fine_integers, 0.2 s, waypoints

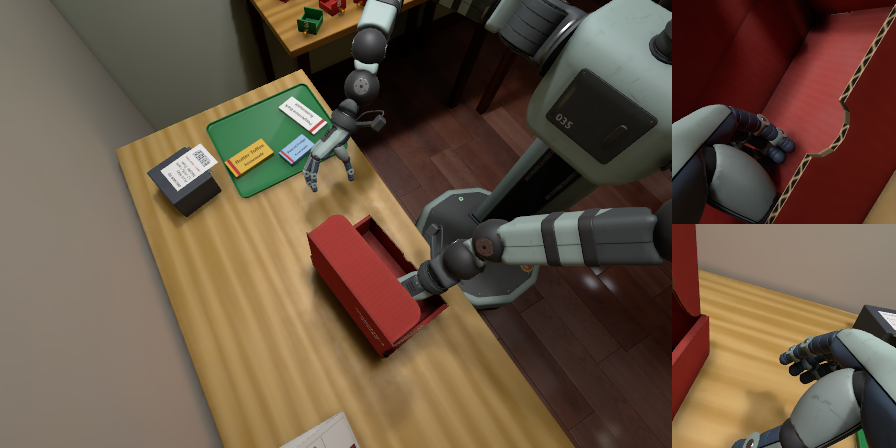R 534 -248 108, 21 55 -81, 96 -29 6, 72, tips 13 -3 104, 18 82 106, 3 81 105, -10 82 102. L 555 20 15, 0 0 -100, -97 23 0, 40, tips 12 -13 105, 18 -66 105, 4 -66 105, -10 -66 102. Base. Camera 731 77 759, -20 -33 -92, -82 57 -3
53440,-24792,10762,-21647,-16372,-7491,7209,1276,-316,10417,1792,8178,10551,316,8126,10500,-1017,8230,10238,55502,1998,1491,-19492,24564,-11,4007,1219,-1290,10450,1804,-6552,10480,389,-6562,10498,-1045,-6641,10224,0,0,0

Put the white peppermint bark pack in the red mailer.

52037,-30028,10018,-21510,-18076,-6116,7418,1284,-408,10413,1785,8213,10548,321,8208,10493,-1012,8300,10227,55441,2063,259,-19454,24486,-100,2553,1563,-2062,10449,1801,-6572,10482,392,-6560,10496,-1048,-6623,10222,-5,-9,1
